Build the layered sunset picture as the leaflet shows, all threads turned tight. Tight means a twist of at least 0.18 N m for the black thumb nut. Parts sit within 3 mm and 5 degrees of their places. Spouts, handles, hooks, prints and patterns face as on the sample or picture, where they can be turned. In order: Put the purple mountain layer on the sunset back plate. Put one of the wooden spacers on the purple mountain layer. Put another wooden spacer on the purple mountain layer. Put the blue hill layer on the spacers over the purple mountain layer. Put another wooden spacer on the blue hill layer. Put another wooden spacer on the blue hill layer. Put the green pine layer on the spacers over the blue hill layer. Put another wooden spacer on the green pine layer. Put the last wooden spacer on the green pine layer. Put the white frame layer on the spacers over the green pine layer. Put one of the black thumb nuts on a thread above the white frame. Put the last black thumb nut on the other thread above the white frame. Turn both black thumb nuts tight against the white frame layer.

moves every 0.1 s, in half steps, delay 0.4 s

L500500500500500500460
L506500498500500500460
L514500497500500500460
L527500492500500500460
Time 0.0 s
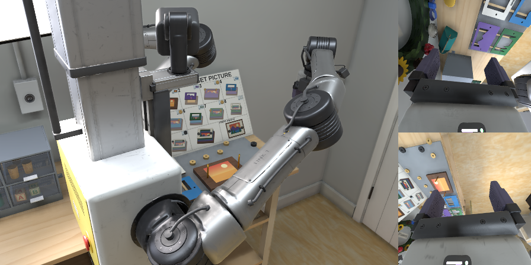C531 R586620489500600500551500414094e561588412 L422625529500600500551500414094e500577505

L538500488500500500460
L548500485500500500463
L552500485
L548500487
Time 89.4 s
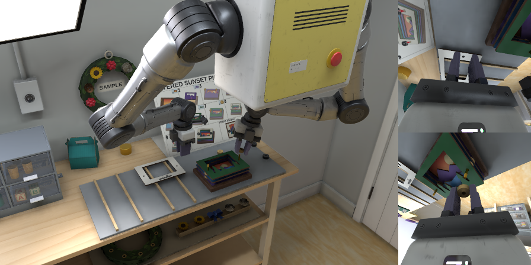C531 R537677513479597489597522506022e632632521 L485686526500600500548500412021e442620460

R449510476509458488500 L456524501
R472516487504478492500 L477524502
R492512496501492497500 L496516499
hold
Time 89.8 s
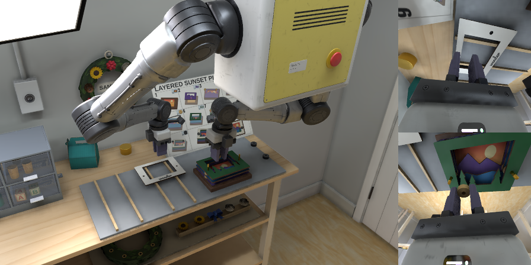C531 R517677503495600498582505557022e601637527 L464687527500600500548500412021e433614456

L500500500
hold
hold
hold
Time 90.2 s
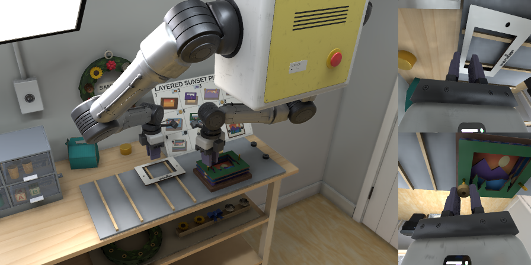C531 R512679501500600501572500569022e589636527 L459691527500600500548500412021e432614456

hold
R500502500
R499504498497500499500
R499506498497500497500
R500508500
R500510500
R502512499
R500512500
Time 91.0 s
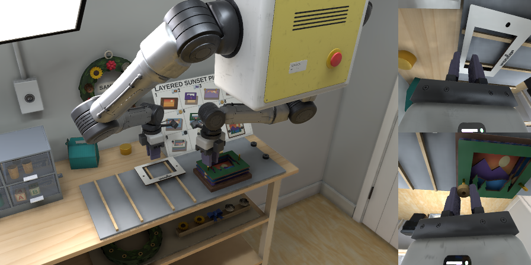C531 R512680501500600500572500569022e589636527 L459691527500600500548500412021e432614456

R500510500
R500510500
R500512500
R500512500
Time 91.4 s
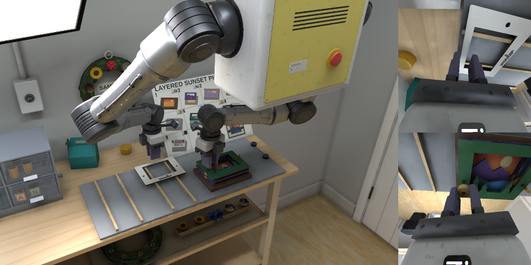C531 R512682501501600499572500569022e589636527 L459691527500600500548500412021e432614456

R500510500
R500510500
R500510500
R500510500
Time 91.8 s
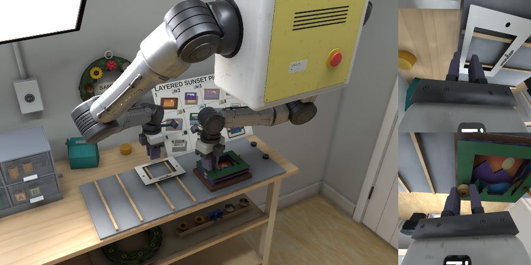C531 R512684501501600499572500569022e589637526 L459691527500600500548500412021e432614456

R500512500
R500510500
R500506500
hold
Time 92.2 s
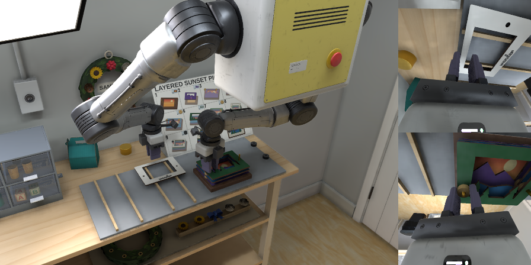C531 R512687501501600499572500569022e589637526 L459691527500600500548500412021e432614456

hold
R500502500500500500514
hold
hold
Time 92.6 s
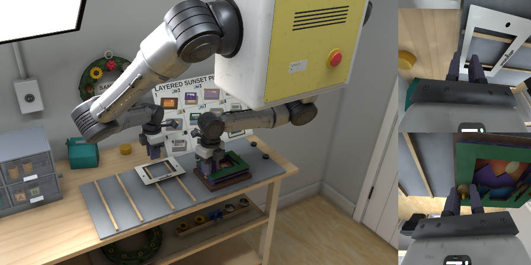C531 R512688501501600499572500569022e589637525 L459691527500600500548500412021e432614456

hold
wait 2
R500492500
R500482500
R501468502
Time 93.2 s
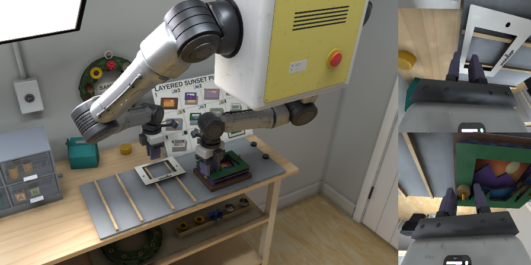C531 R512689501501600499572500569036e590637525 L459691527500600500548500412021e432614456

R501454504
R505458519e503490525
R509476543
R517490570
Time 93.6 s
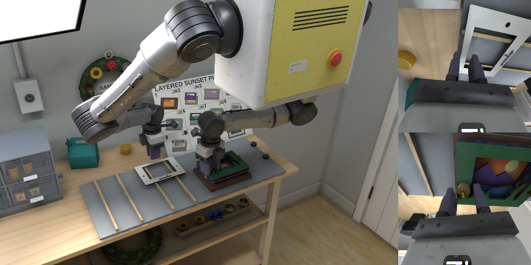C531 R512686501501600499572500569036e590637526 L459691527500600500548500412021e432614456

R524496589
R526500601
R526500606
R527508603503500501500
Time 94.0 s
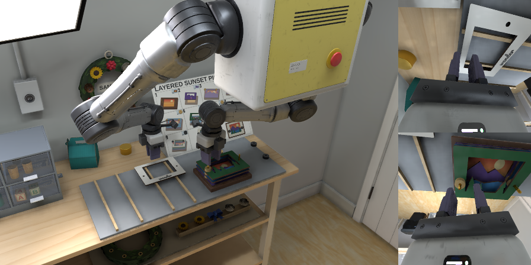C531 R513679507501600499572500569036e592634533 L459691527500600500548500412021e432613456

R527520603
R525538591
R519556574
R513558548
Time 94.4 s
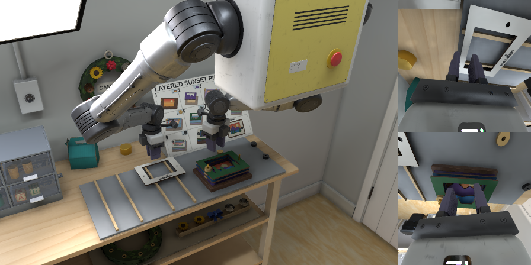C531 R519679529501600499572500569036e601629543 L459691527500600500548500412021e432613456

R506542523e499498503
R502524506
R500510500
hold
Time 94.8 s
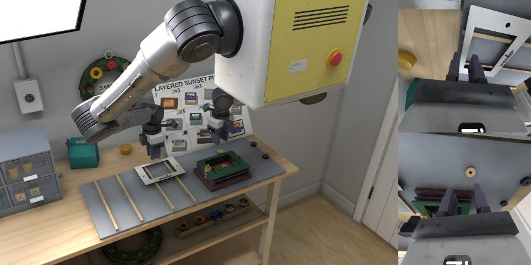C531 R523686546500600500572500569036e604627546 L459691527500600500548500412021e432614456

R500500500
hold
hold
hold
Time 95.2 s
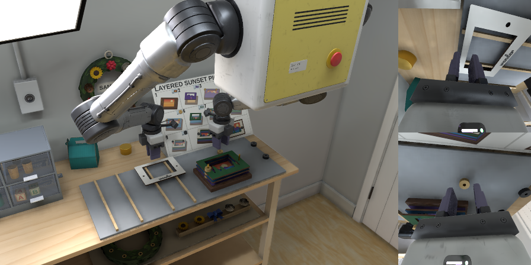C531 R524693549500600500572500569036e603627546 L459691527500600500548500412021e432613456

hold
R500506500 L500508500500502500500
R500514500 L500516500
R500524500 L502524499
R500528500 L501528502
R500528500 L500528500
R500524500 L500524500
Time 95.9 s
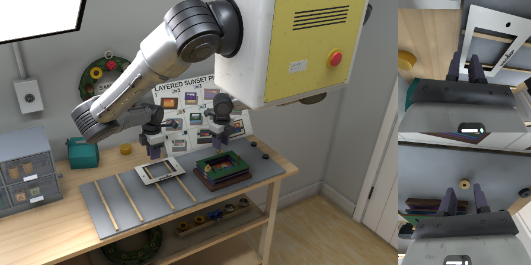C531 R524693549500600500572500569036e603627546 L459691527500600500548500412021e433614456

R500518500 L500518500
R500512500 L500512500
hold
hold
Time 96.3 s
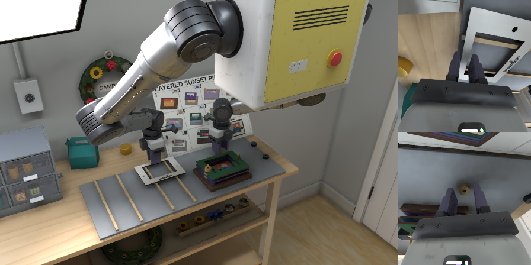C531 R524699549500600500572500569036e602628545 L459697527500600500548500412021e435616457

L500500500
hold
R500500500498500501464 L500500500498500501479
hold
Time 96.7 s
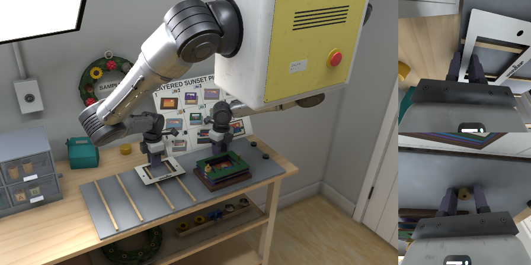C531 R524702549500600500572500569036e601629544 L459700527500600500548500412021e436617458

hold
hold
hold
hold
hold
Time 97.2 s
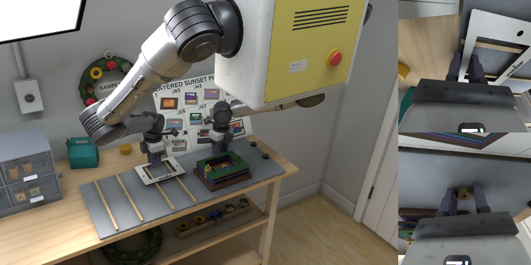C531 R524702549500600499572501569036e601628544 L459700527500600499548500412020e436617458

hold
R500486500 L500488500
R502470495 L500474500
R511444477 L501450497
R521426454 L510432492
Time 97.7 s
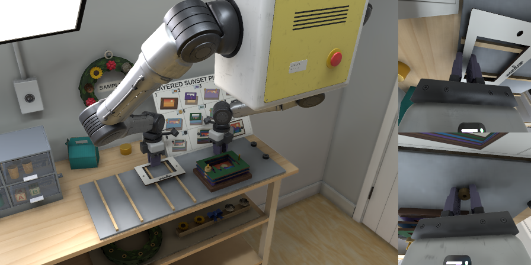C531 R524702549500600499572501569022e601628544 L459700527500600499548499412012e436617458

R537422427e549494499 L529428481500500500500
R547430408 L550438467
R551452400499500498500 L569458449500500500500
R548476404 L581480441
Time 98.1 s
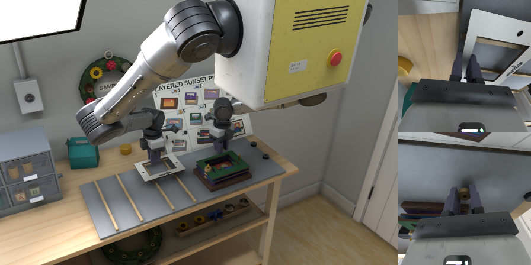C531 R525695547500600499572501569022e604628545 L460694527500600500548500412012e434615456

R535492427 L582494440
R524498455 L578498446
R510500481 L557500462
L535500474
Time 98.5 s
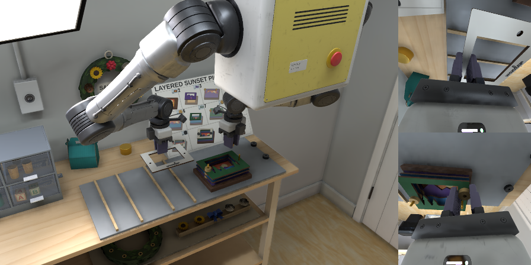C531 R534680529500600500572500569022e615628542 L469681520499600500548501412012e430613451

L516500490
L505500496
hold
L500500500
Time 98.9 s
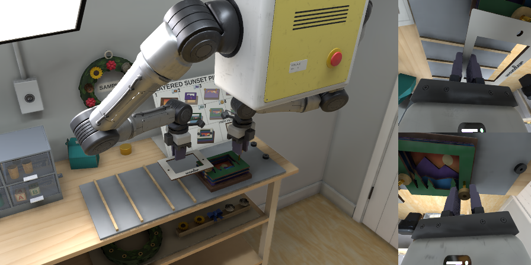C531 R540679518500600499572500569022e619629537 L485680509499600500548500412012e434617447

hold
hold
R499500498
R499504498
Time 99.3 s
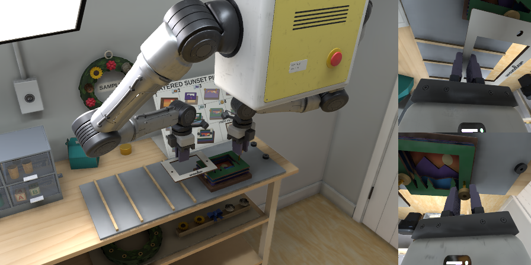C531 R540679518500600499572500569022e619629537 L487680507500600500548500412012e435618446

R499508498
R500510500
R500510500
R500510500
R500512500
R500512500
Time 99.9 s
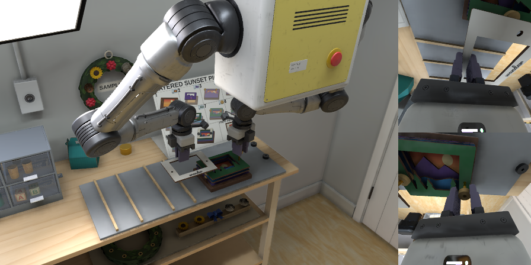C531 R540680518500600499572500569022e619630537 L487680507500600500548500412012e435618446

R500512500
R500510500
R500510500
R500512500
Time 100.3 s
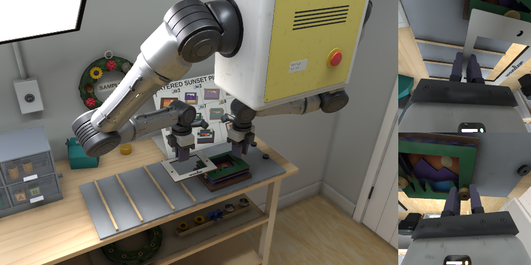C531 R540683518500600499572500569022e619630537 L487680507500600500548500412012e435618447

R500512500
R500510500
R500510500
R500510500e497500503
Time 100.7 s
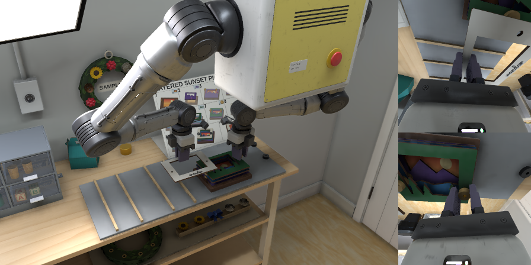C531 R540685518500600499572500569022e619630536 L487680507500600500548500412012e435618447

R500508500e498500505
R500504500
R500502500
hold
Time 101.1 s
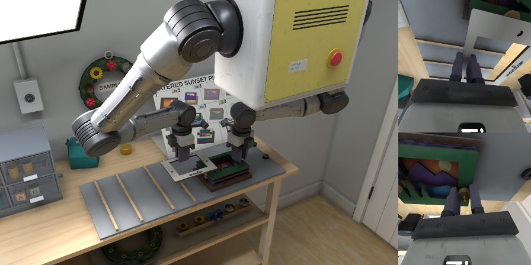C531 R540688518500600499572500569022e619631535 L487680507500600500548500412012e435618447

hold
R500500500500500500515
hold
hold
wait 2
